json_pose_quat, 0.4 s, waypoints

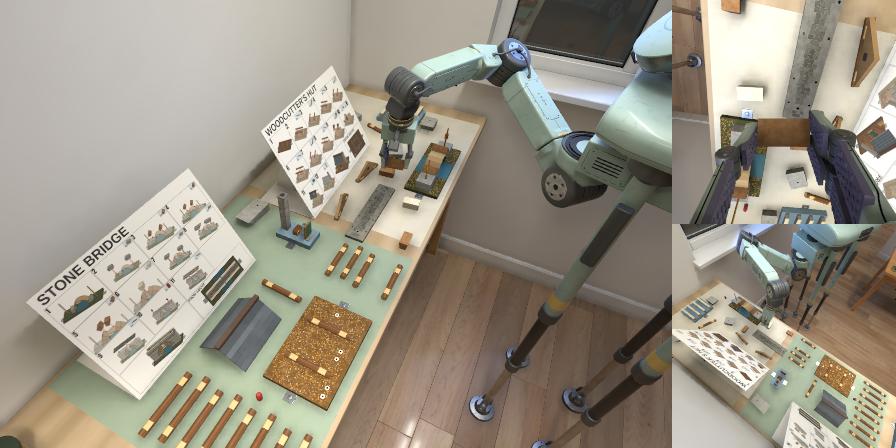R 624 202 177, 9 -15 -98, 89 45 1, 47. Base. Camera 102 983 887, 48 -50 -72, -72 -69 0
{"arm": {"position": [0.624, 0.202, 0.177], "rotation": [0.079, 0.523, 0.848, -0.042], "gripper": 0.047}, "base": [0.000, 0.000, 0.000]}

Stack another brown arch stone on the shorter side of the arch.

{"arm": {"position": [0.615, 0.055, 0.152], "rotation": [0.143, 0.575, 0.799, -0.100], "gripper": 0.038}}
